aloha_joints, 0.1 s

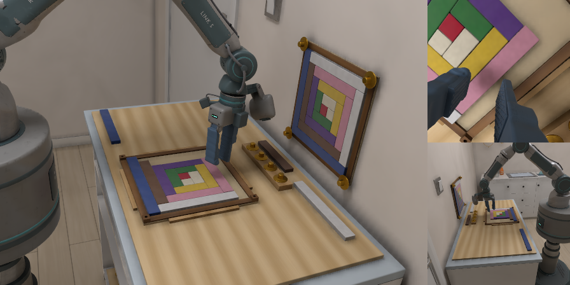R joints 12 45 95 -5 44 55, 582 -133 875, -9 -4 -99, 89 45 -10, 34. Torso joints 200. Base. Camera 172 -997 1446, 35 80 -49, 93 -37 6
[0.209, 0.782, 1.664, -0.090, 0.776, 0.958, 0.38, 0.200, 0.000, 0.000, 0.000]

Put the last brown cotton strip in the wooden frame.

[0.191, 0.756, 1.691, -0.113, 0.736, 0.558, 0.38, 0.200, 0.000, 0.000, 0.000]
